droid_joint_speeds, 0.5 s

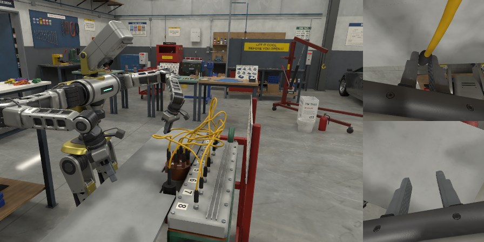R joints 96 95 -98 104 -82 71 154, 391 -452 177, 28 19 -94, 56 -83 0, 40. L joints 101 34 -113 100 110 -86 41, 378 159 138, -32 11 -94, -34 -94 0, 17. Torso joints 469. Base. Camera 829 -1159 610, -26 92 -28, 96 27 2

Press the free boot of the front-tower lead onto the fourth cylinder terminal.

[0.00, 0.00, 0.00, 0.00, 0.00, 0.00, 0.00, 0.63, 0.09, 0.23, 0.07, -0.04, -0.40, 0.36, -0.30, 1.00, 0.000, 0.000, 0.000, 0.000]
